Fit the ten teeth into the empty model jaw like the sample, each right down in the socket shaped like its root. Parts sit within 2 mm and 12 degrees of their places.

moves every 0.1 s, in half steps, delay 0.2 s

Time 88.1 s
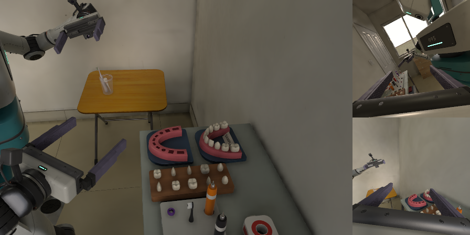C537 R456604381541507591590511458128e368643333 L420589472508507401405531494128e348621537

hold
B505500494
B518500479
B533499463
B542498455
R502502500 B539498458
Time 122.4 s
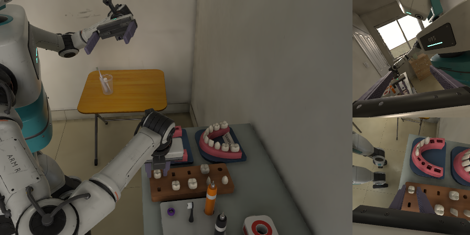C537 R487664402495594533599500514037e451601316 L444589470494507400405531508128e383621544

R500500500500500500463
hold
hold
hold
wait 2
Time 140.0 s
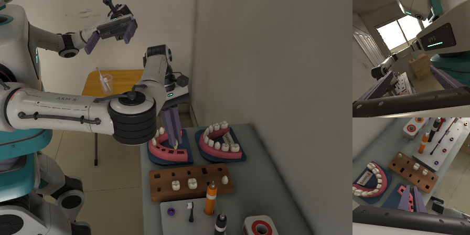C537 R499646419521594472420500441011e480579362 L444589470494507400405531508128e383621544

R456510540500476500500
R472516524502486500500
R486514512502494502500
hold
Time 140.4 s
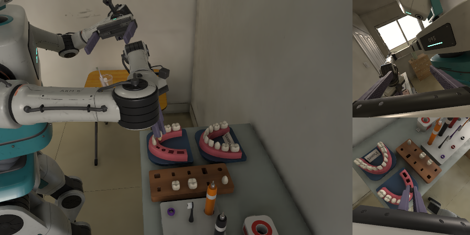C537 R488648429526594477433500426011e481577370 L444589470494507400405531508128e383621544

hold
R500500500
hold
R500512500
R500530500
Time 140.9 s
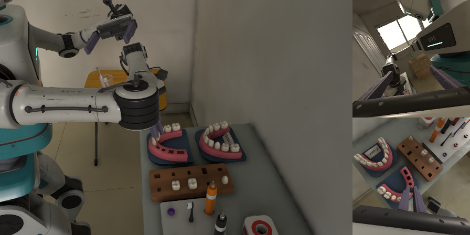C537 R487649430525594478434500425011e481578371 L444589470494507400405531508128e383621544

R502540500
R502536500
R500528500
R498524500500498498500
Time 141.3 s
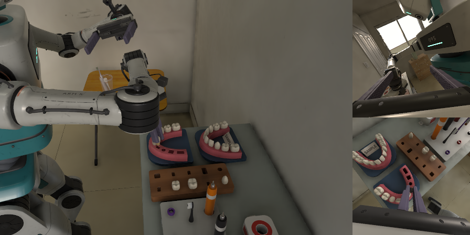C537 R487655430525594478434500425011e481581372 L444589470494507400405531508128e383621544

R500520500
R500518500500500500500
R500512500
R500506500
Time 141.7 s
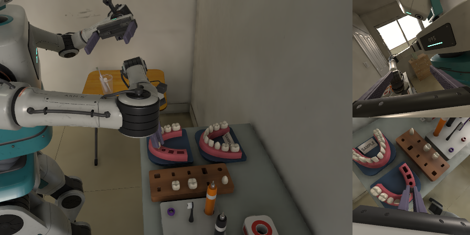C537 R487660430526594478435500424011e480584372 L444589470494507400405531508128e383621544

hold
hold
R500502500500500500521
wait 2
R500502500
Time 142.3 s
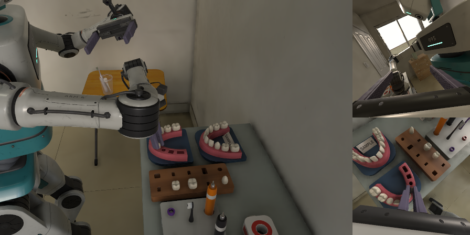C537 R487661430526594478435500424011e480585372 L444589470494507400405531508128e383621544

hold
hold
R500486500
R500462500
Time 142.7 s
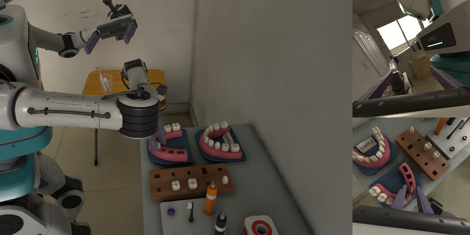C537 R487662430526594478435500424032e480585372 L444589470494507400405531508128e383621544

R516450488500506500500
R545456470500518500500
R567472455500526500500
R578488448500530500500
